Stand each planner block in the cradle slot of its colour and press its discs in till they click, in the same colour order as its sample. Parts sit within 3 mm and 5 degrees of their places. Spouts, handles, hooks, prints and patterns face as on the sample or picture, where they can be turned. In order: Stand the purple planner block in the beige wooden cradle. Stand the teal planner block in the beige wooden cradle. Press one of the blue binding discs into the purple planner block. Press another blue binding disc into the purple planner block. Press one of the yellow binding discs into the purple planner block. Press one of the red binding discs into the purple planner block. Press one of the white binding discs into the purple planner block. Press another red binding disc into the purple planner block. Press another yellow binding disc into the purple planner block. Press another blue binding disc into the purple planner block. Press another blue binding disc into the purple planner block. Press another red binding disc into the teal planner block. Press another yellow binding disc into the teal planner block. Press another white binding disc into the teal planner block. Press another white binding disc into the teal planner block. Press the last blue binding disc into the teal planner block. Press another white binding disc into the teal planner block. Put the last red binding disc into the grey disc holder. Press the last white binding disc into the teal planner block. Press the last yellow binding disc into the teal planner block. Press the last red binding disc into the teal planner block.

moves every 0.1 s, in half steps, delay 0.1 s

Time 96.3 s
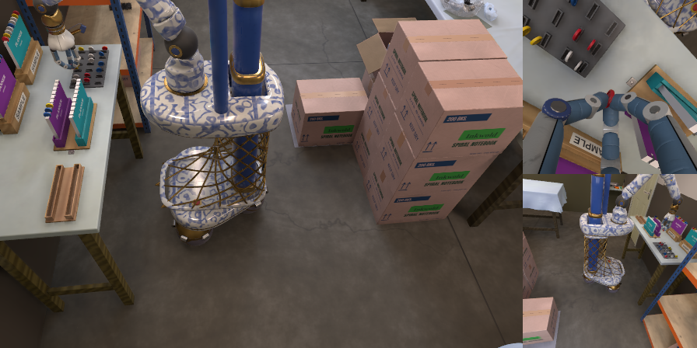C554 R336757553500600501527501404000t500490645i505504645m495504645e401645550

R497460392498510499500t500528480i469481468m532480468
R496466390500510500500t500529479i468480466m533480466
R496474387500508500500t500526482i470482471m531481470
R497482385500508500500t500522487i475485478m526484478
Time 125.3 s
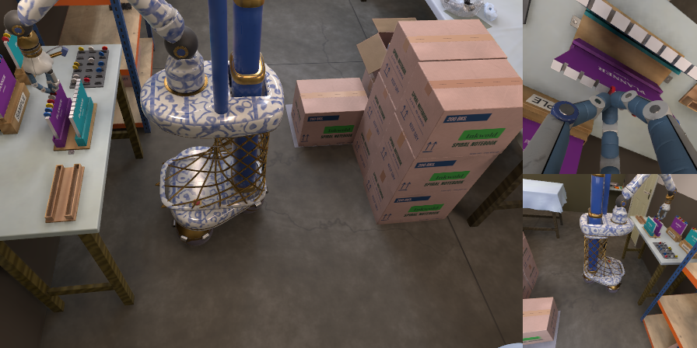C554 R334750513500600500513500401000t500494647i507504647m493504648e401645533

R500480500t500489500i508504500m491505500
R499468506
R495478536500504500500
R490498570500506500500
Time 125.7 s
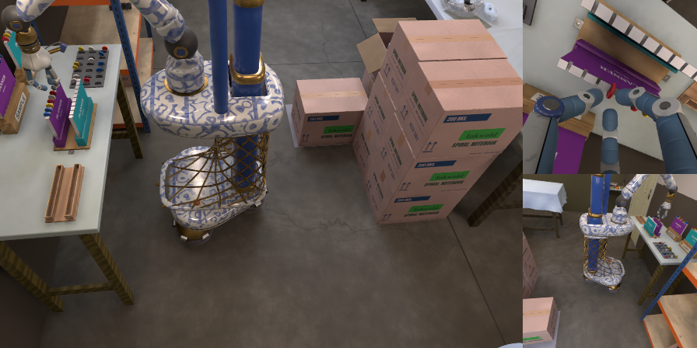C554 R334745515500600500513500401018t500482647i515508646m485509647e402644534

R487516592500506500500i501501500
R486526600500506500500
R487530603500506500500
R488532606500508500500
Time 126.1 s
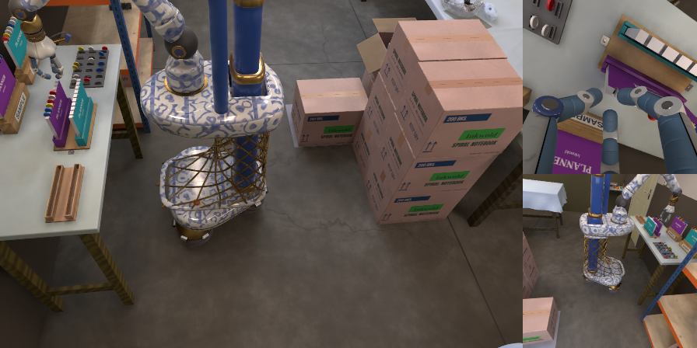C554 R331749534500600500508500400020t500482647i516509646m484509647e401644540

R486530605500508500500
R487530603500508500500
R485530602500506500500
R487530603502506501500
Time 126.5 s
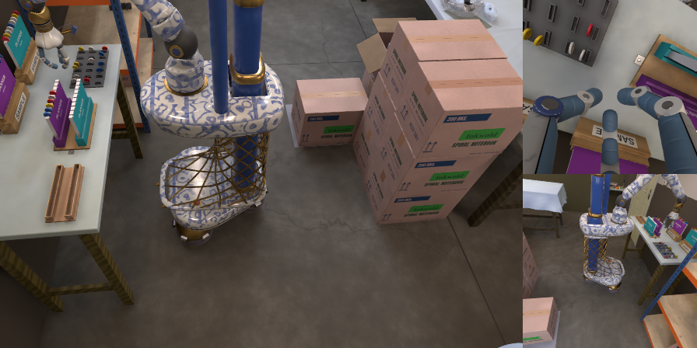C554 R328756556500600499502499400020t500482647i516509646m484509647e397647548

R486530605502508501500
R487530603502508501500
R485532602500506500500
R485530602500506500500
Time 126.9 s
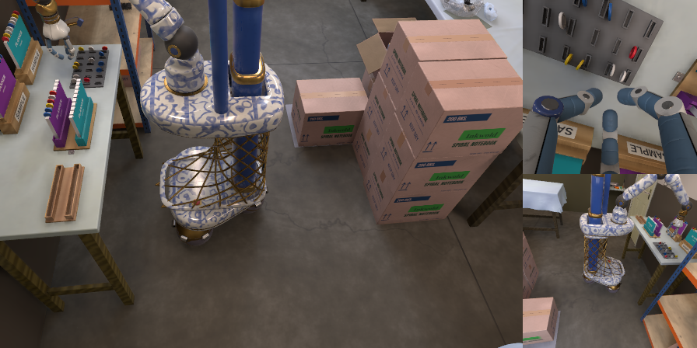C554 R325762577500600500497500400020t500482647i516509646m484509647e392654558

R487530603502508501500
R487530603502508501500
R486530605502508501500
R485530602502508501500
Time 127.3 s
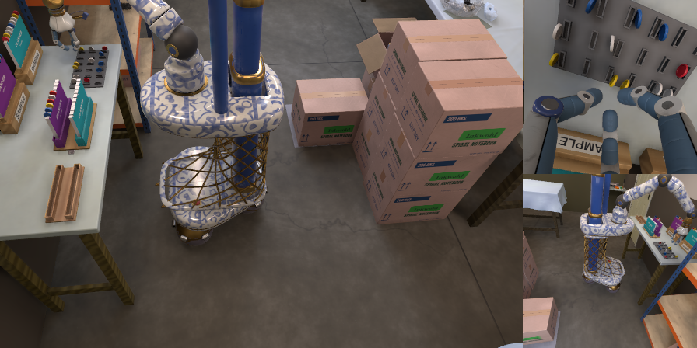C554 R322768599500600500492500400020t500482647i516509646m484509647e387663569

R487530594501506503500
R490528577501506503500
R493530552
R495530525
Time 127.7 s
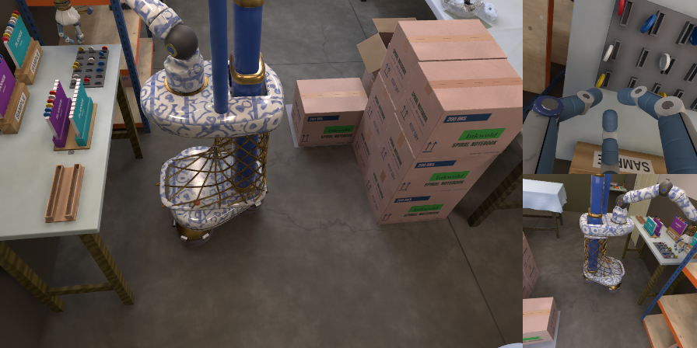C554 R320775617500600500487499401020t500482647i516509646m484509647e384675580

R498520508
hold
hold
hold
R500514500
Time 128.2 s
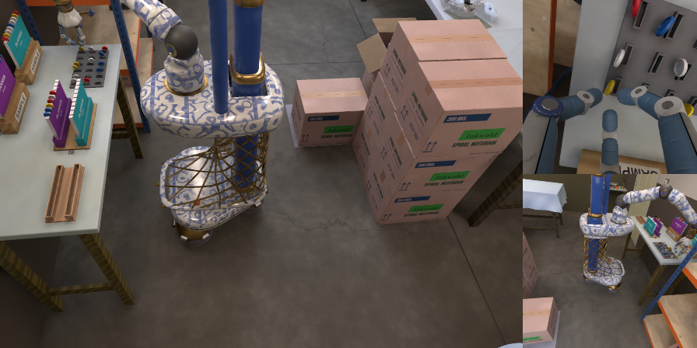C554 R320778619499600500487500401020t500482647i516509646m484509647e382679582

R500528500500502500500
R500536500
R500530500
R501518498
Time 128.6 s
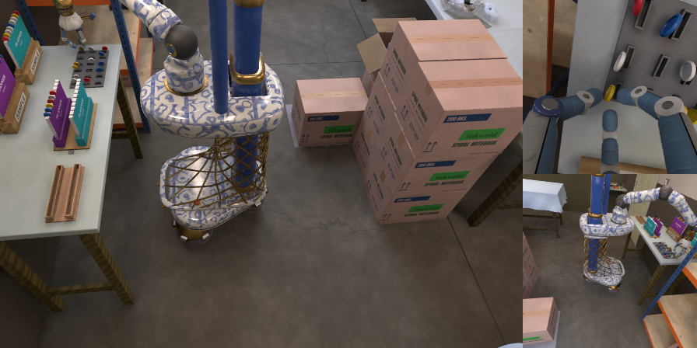C554 R319783619499600500486500401020t500482647i516509646m484509647e381681582

hold
R500500500
Rt500503500i498499500m503498500
Rt500505500i496498500m505497500
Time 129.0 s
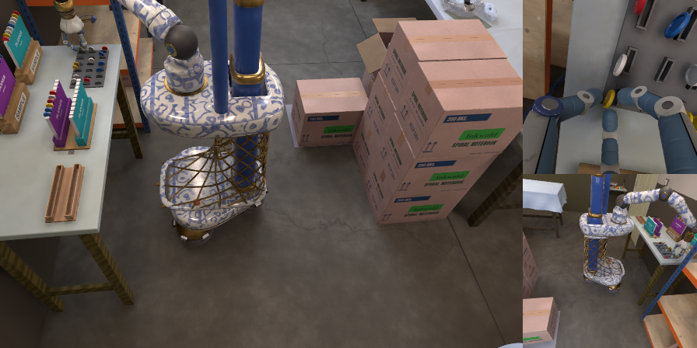C554 R320785619499600500486500401020t500482647i516509646m484509647e381683582

Rt500505500
Rt500505500i496497500m506497499
Rt500505500i496497500m505497499
Rt500505500i496497500m505497500
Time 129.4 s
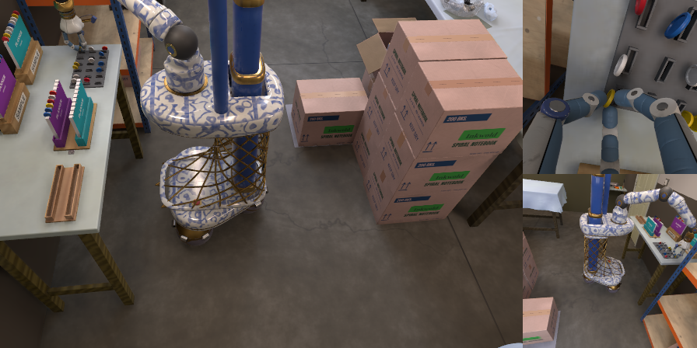C554 R320785619499600500486500401009t500488647i512507647m490506647e381683582

Rt500501499i499499499m501499499
Rt500513493i484491490m516490489
Rt500524484i471483476m529482475
Rt500532476i466480466m535478463
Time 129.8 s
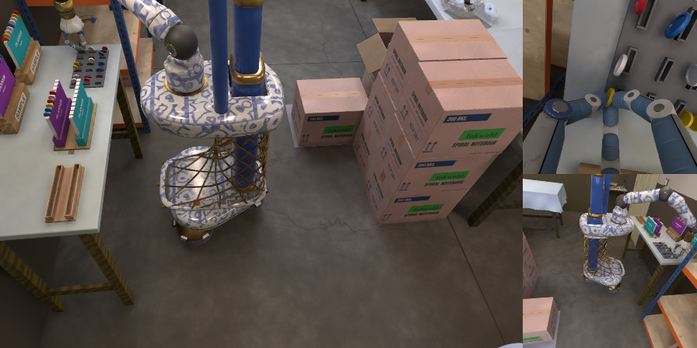C554 R320785619499600500486500401001t500490647i507505645m494505646e381683582

R500498500i470481469m532479466
R500482500i468480468
R499462497t500530478m532479466
R503440483e507460479
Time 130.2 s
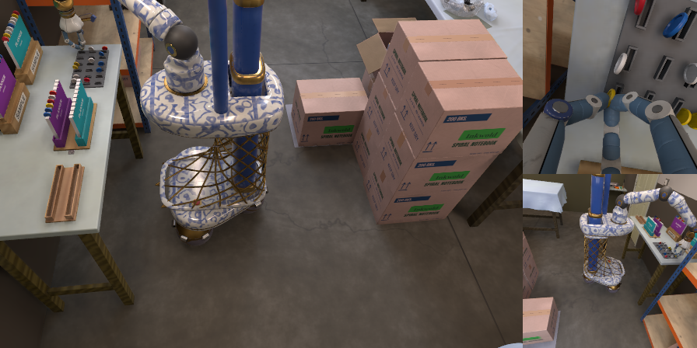C554 R319783619499600500486500401000t500491646i505505644m495505645e381682582

R506428465
R510436434501496498500
R512454410499492497500
R513466397498490499500
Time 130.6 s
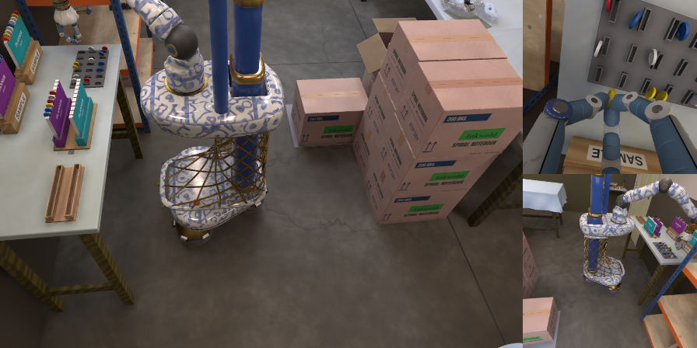C554 R321770610499600501488501401000t500491646i505505644m495505645e384671576

R514468395498492499500
R515470393500492500500
R515470393498492499500
R514470395499492497500
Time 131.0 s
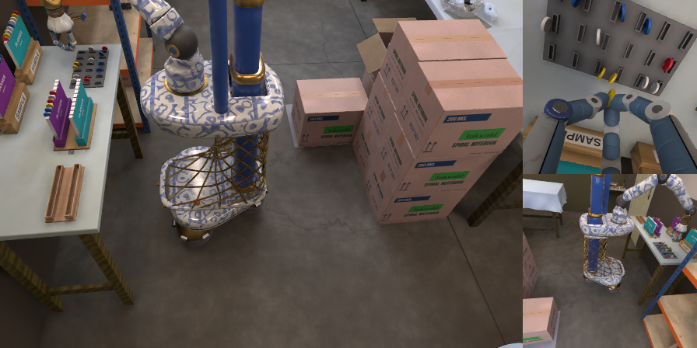C554 R324764587499600501495501400000t500491646i505505644m495505645e389659565

R516468396499492497500
R514468395500492500500
R514470395498492499500
R514470395498492499500
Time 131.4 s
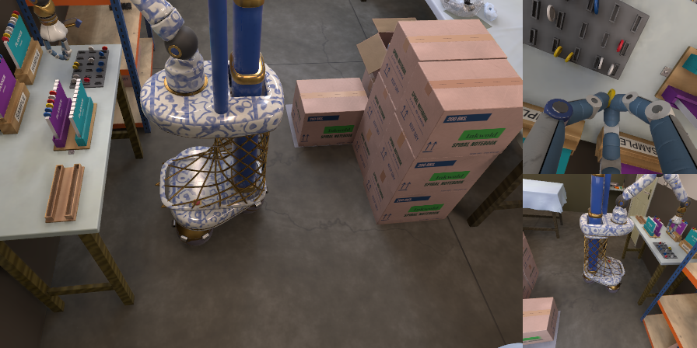C554 R327757566499600501500501400000t500491646i505505644m495505645e394651554

R514470395498492499500
R513470397500492500500
R514472395500490500500
R514474395498492499500
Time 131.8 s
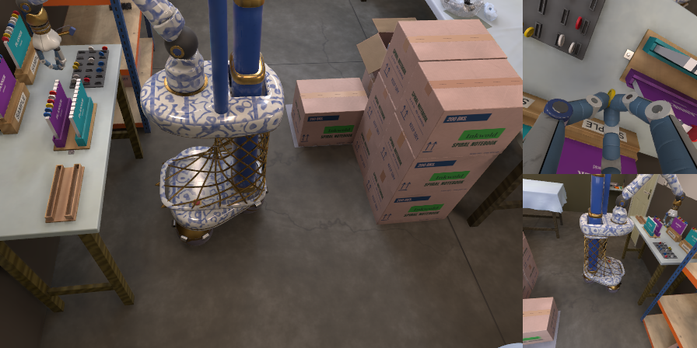C554 R330751543499600501506501400000t500491646i505505644m495505645e399646546

R515478398498494499500
R513484408498494499500
R511494425500494500500
R507508451500496500500
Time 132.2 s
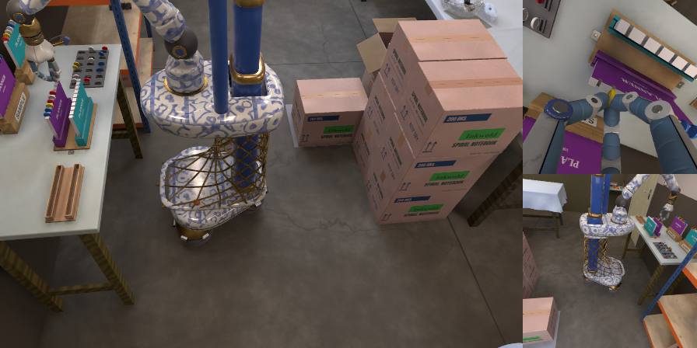C554 R333747523500600500511500401000t500491646i505505644m495505645e402643538

R503520474
R501518491
R498508499498500499500
hold
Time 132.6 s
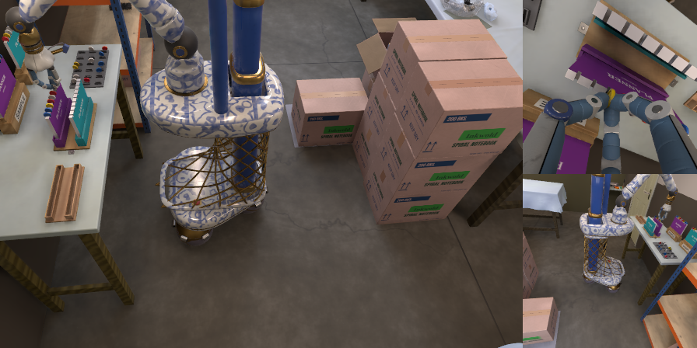C554 R333750518500600500512500401000t500491646i505505644m495505645e401644536

hold
R497500501
R495502501
R496510502
